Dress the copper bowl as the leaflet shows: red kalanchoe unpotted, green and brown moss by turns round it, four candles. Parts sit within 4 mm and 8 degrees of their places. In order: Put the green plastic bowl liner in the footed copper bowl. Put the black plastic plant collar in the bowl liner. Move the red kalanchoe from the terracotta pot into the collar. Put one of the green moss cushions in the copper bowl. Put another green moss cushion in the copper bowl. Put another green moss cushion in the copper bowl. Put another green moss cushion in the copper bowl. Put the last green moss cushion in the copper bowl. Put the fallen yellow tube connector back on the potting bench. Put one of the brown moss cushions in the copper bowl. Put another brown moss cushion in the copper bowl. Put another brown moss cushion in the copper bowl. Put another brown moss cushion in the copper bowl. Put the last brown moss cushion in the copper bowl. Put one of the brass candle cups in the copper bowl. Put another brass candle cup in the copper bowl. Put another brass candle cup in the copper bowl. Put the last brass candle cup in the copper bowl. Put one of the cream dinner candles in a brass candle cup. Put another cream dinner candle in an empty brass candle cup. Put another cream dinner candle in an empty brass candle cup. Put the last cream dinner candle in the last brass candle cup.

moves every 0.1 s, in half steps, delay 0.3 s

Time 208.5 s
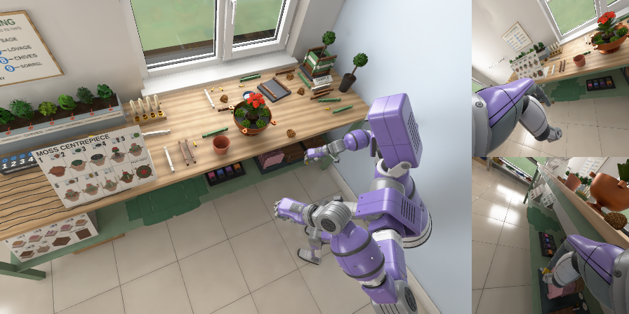C557 R646817446493600500401493510001t515535625i516559626m507545563r490543556e744749461 L564703318500600499583500444033t515486624i515420625m507456574r490460566e629686254

R472394515499476506500e455358564
R474396514498476504500e441326552
R473392513499474506500e431298529
R475396513499474506500
R478408518498476504500
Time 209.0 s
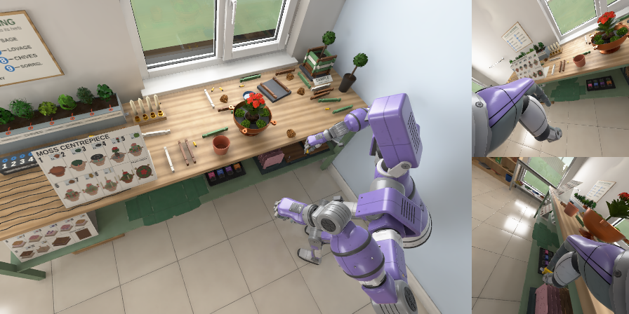C557 R637788450488599498401488488001t515535625i516559626m507545563r490543556e733722479 L564703318500600499583500444033t515486624i515420625m507456574r490460566e629686254

R479420530499478503500
R476446548502478499500
R477474564502478496500t501510497i502488496e389412445
R480502581502478492500e420480482
R485522597505480490500e437520509
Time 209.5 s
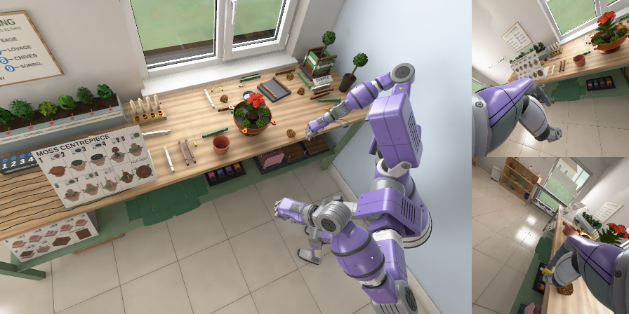C557 R631763456486599495407485467001t515535625i516559626m507545563r490543556e712670476 L564703318500600499583500444033t515486624i515420625m507456574r490460566e629686254

R486534601507482489500e449542525
R484536602507482489500e459556533
R487534584505484490500e471560533
R491536565505488492500e480558529
R496536538e490544521
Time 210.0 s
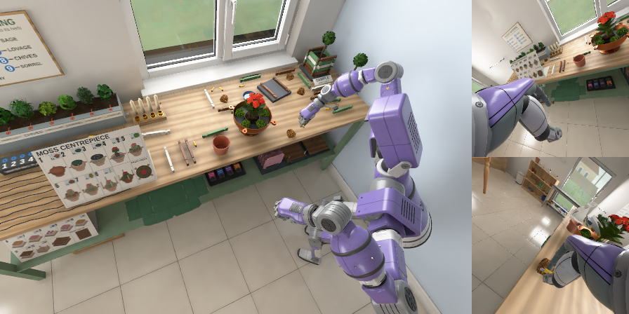C557 R626767480495600497414494449001t515535625i516558626m507545563r490543556e690663471 L564703318500600499583500444033t515486624i515420625m507456574r490460566e629686254

R498538520503498501500e491536515
R497540507e493530511
R498538501
R500526500
hold
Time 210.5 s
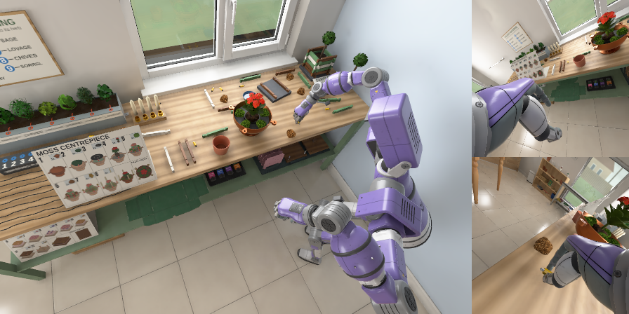C557 R624777492500600499418500442001t515535625i516558626m507545563r490543556e684677478 L564703318500600499583500444033t515486624i515420625m507456574r490460566e629686254

hold
hold
hold
R500504500
R500508500
R501508502
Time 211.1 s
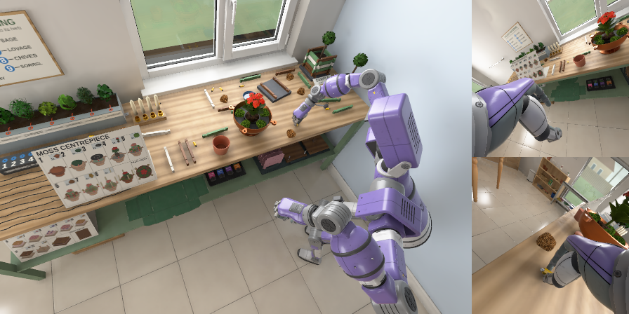C557 R624781492500600500418500442001t515535625i516558626m507545563r490543556e684681480 L564703318500600499583500444033t515486624i515420625m507456574r490460566e629686254

R501508502
R500508500
R500500500
hold
hold
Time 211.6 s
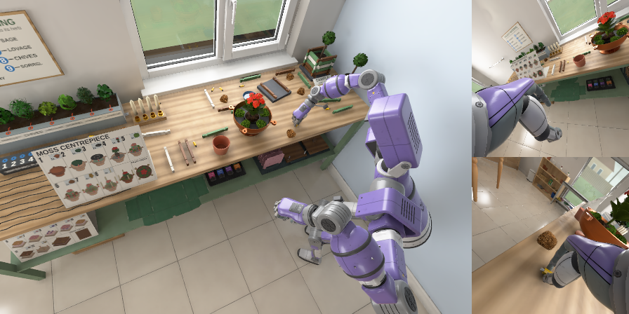C557 R624783492500600500418499442002t515535625i516558626m507545563r490543556e684682480 L564703318500600499583500444033t515486624i515420625m507456574r490460566e629686254

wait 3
R499502498
R499504498501500497500
hold
R500504500500500500500
hold
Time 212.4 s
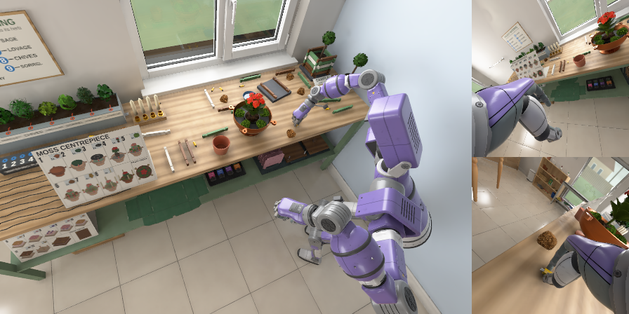C557 R624783492500600500418500442002t515535625i516558625m507545563r490543556e684682480 L564703318500600499583500444033t515486624i515420625m507456574r490460566e629686254

hold
hold
R500500500
hold
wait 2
Rt501510497i502491497
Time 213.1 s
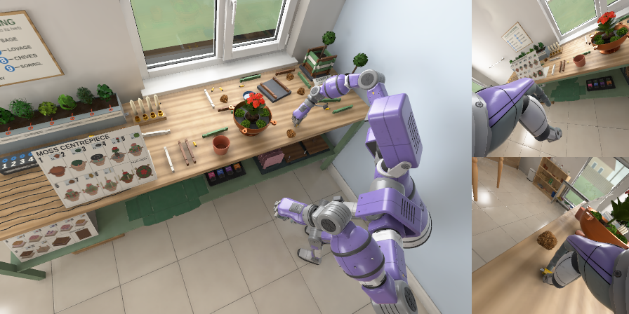C557 R624783492500600500418500442002t515535625i516558625m507545563r490543556e683682480 L564703318500600499583500444033t515486624i515420625m507456574r490460566e629686254

Rt500504499i500496499
Rt500499500i500501500
Rt500499500
Rt500498500i500502500
Rt500498500i499502500
Rt500495500i499505500
Rt500489499i499509500m500501503r500498504
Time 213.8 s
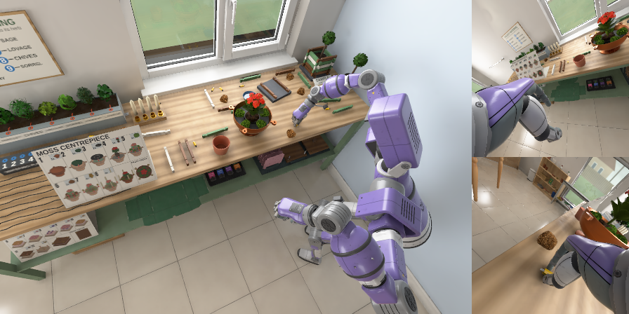C557 R624783492500600500418500442004t515533625i516559626m507545563r490543556e683682480 L564703318500600499583500444033t515486624i515420625m507456574r490460566e629686254

Rt501489499m500499507r500497506
Rt501494499m500499504r500498507
Rt500499500i500503500m500499506r500499506
Rt500502500m500499505r500500504
hold
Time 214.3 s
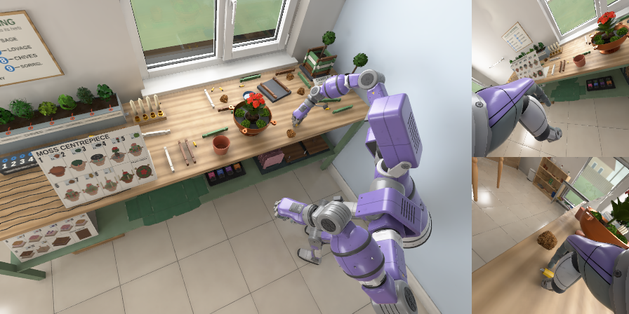C557 R624783492500600500418500442017t515524624i515567626m507545566r490541559e683682480 L564703318500600499583500444033t515486624i515420625m507456574r490460566e629686254

Rm500500502r500500501
Ri500499500m500500502r500500501
hold
hold
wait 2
R500494500
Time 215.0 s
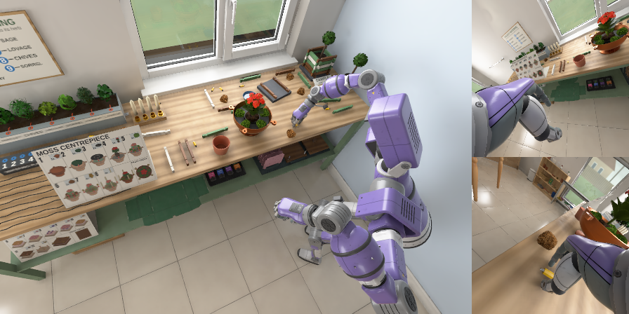C557 R624783492500600500418500442018t515524624i515570626m507543574r490540566e683682480 L564703318500600499583500444033t515486624i515420625m507456574r490460566e629686254

R500484500
R500474500
R500464500
R499446498
R499424498e525456484
R500424500e532462487
R502436499e527472490
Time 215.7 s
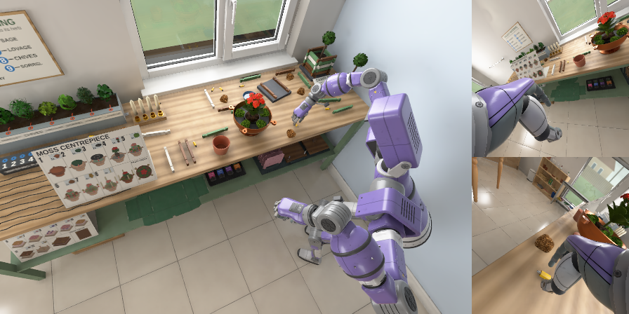C557 R624778492500600500418500443018t515524624i515570626m507543574r490540566e684678478 L564703318500600499583500444033t515486624i515420625m507456574r490460566e629686254

R500462500e516484495
R500488500
hold
hold
R477488505504504510500t500498500i500502500
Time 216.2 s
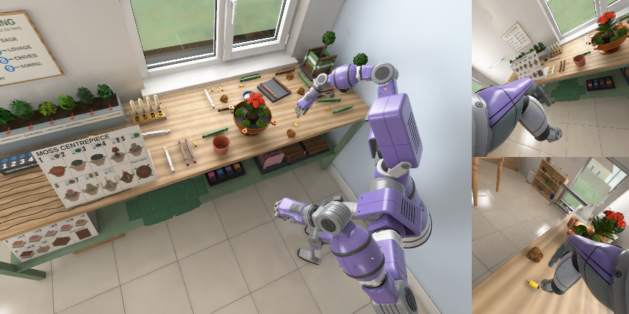C557 R624760492500600500418500443018t515524624i515570626m507543574r490540566e691669475 L564703318500600499583500444033t515486624i515420625m507456574r490460566e629686254

R453476508507508522500t500493500i500507500
R438470511509510530500t500490500i500510500
R435468513510512534500
R430466513510512534500
R429464514511514536500
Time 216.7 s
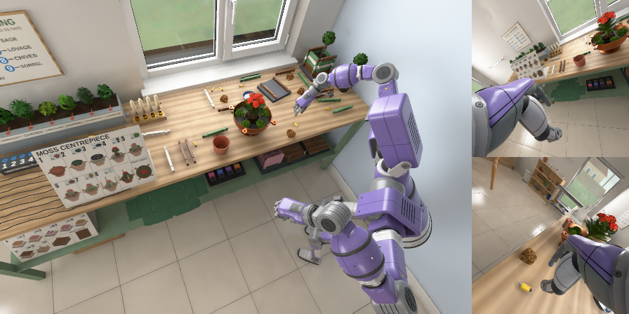C557 R619758493493600503417495445021t515522624i515572626m507543574r490540566e692670476 L564703318500600499583500444033t515486624i515420625m507456574r490460566e629686254

R435464517511514533500
R445460521510516531500
R454456529510520531500
R464452537509524530500
R475448542509526525500
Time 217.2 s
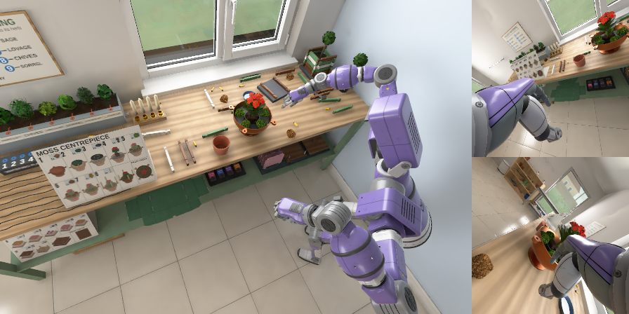C557 R600748497464592514415474453033t515514624i515580626m507543574r490540566e696675479 L564703318500600499583500444033t515486624i515420625m507456574r490460566e629686254

R479446546508530523500
R487446546507530522500
R496448550507530519500
R511448555505534516500
R525452558503534512500
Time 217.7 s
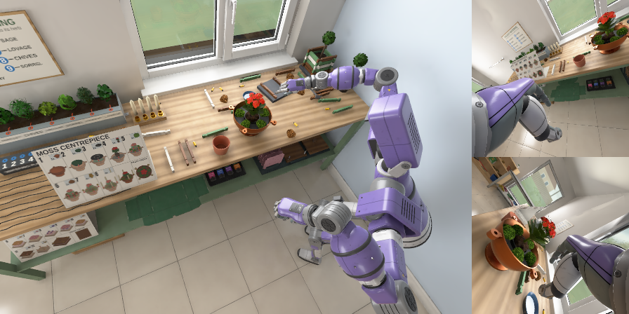C557 R589734508448579532415456470033t515514624i515580626m507543574r490540566e702682482 L564703318500600499583500444033t515486624i515420625m507456574r490460566e629686254

R536452560501536509500
R547454563499536506500
R555458560498536504500
R564464556496536500500
R575472552492534495500
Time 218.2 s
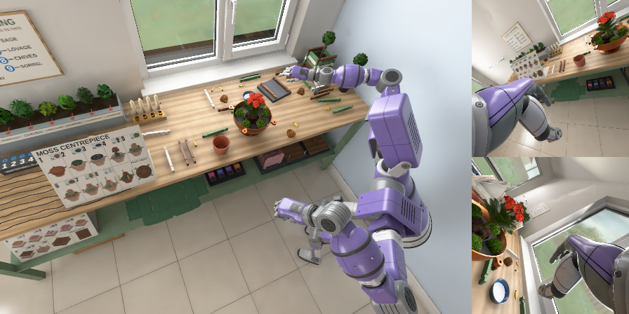C557 R593720524451571551416446495033t515514624i515580626m507543574r490540566e708684483 L564703318500600499583500444033t515486624i515420625m507456574r490460566e629686254

R587474547491532494500e528446470
R592480541487530491500e526440462
R593484536486530490500e520436457
R601486528485528488500e515426448
R603488520484522486500e506418439
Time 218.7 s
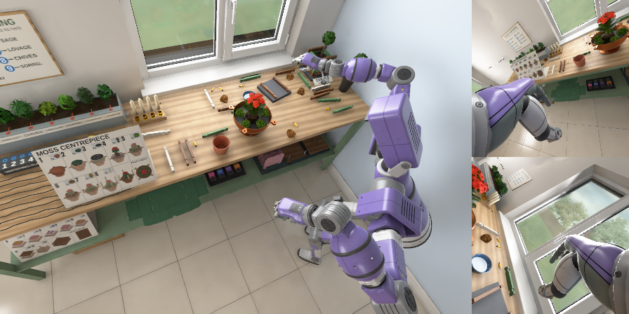C557 R613711539469574559419447525033t515514624i515580626m507543574r490540566e716674478 L564703318500600500583500444033t515486624i515420625m507456574r490460566e629686254

R606490511484518486500e505428437
R606490504484518486500e526458451
R609492497481516486500e561500473
R608496491479512485500e576522485
R605498483479508485500
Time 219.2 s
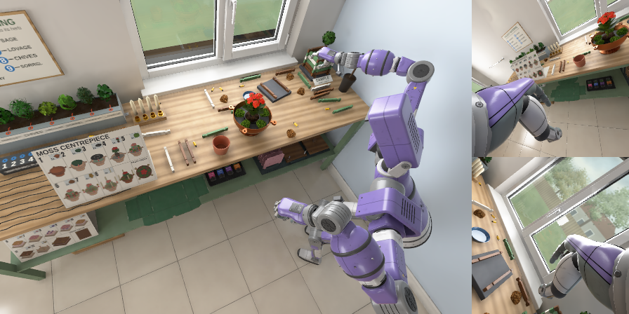C557 R641708546490584553423460549033t515514624i515580626m507543574r490540566e721657464 L564703318500600499583500444033t515486624i515420625m507456574r490460566e629686254

R601496476481504486500
R600496467481502486500
R600496463481500486500
R599496461481500486500
R591504464484500486500e540506463
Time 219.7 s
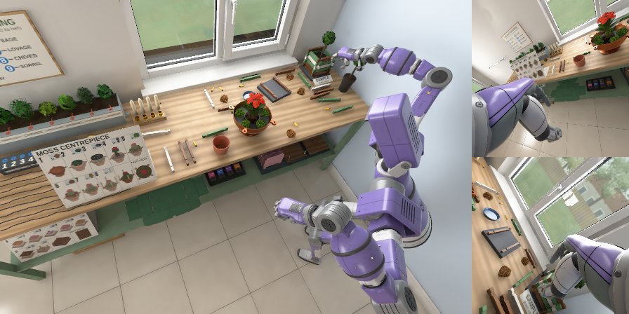C557 R670707543505592538424479562033t515514624i515580626m507543574r490540566e739660458 L564703318500600500583500444033t515486624i515420625m507456574r490460566e629686254

R573524470486500490500
R554546477489500490500e531524485
R531572490494500494500e526534500
R514590496496500498500e516528506
R503584498
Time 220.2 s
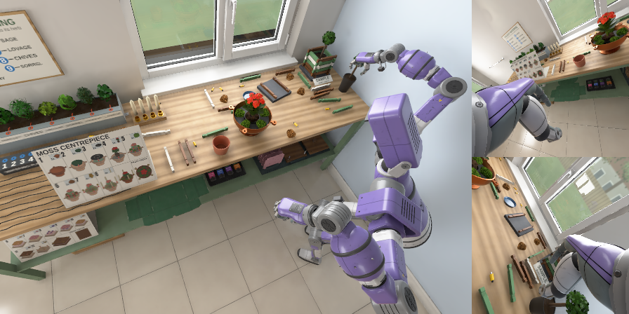C557 R695709532515596524423496564033t515514624i515580626m507543574r490540566e753665449 L564703318500600500583500444033t515486624i515420625m507456574r490460566e629686254

R500566500
R500534500
hold
R500500500
hold
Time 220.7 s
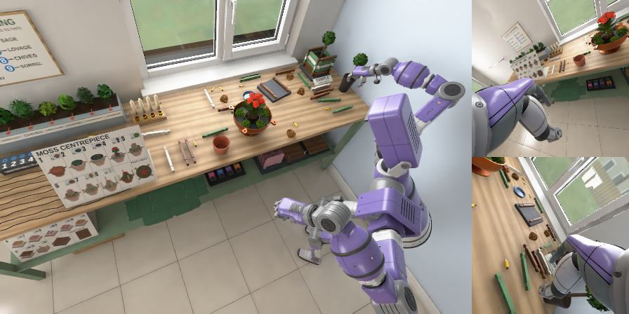C557 R700729531518596521423500564033t515514624i515580626m507543574r490540566e757671450 L564703318500600499583500444033t515486624i515420625m507456574r490460566e629686254

hold
B505498501
B514494502
R497502502 B524489503
B532485504
B540482506
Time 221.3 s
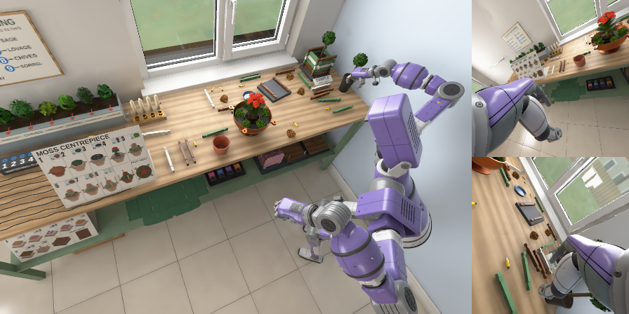C557 R699730531518596521423500564033t515514624i515580626m507543574r490540566e756671450 L564703318500600500583500444033t515486624i515420625m507456574r490460566e629686254

B547479507
B553477508
B557475508
B561473509
B562472509
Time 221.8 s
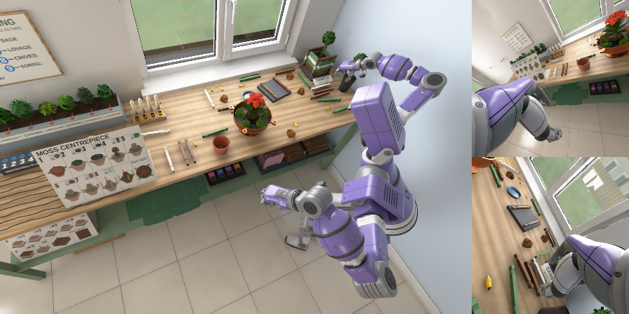C557 R683730546517596522422500562033t515514624i515580626m507543574r490540566e741671467 L552703331500600500584500445033t515486624i515420625m507456574r490460566e617686268

B562472509
B558474508
B554476508
B551478507
B545480506
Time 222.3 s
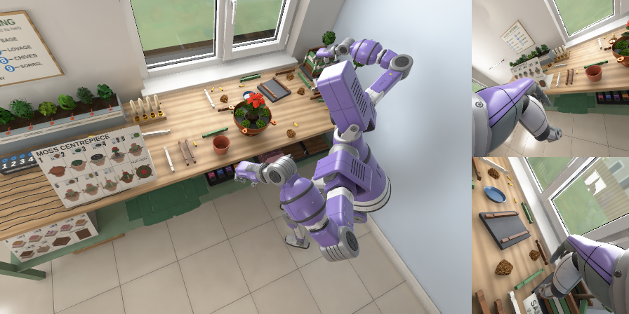C557 R652731574517596522420500560033t515514624i515580626m507543574r490540566e714671496 L528703354500600499586500448033t515486624i515420625m507456574r490460566e596686293

B538483505
B528488504
B519491503
B510495502
hold
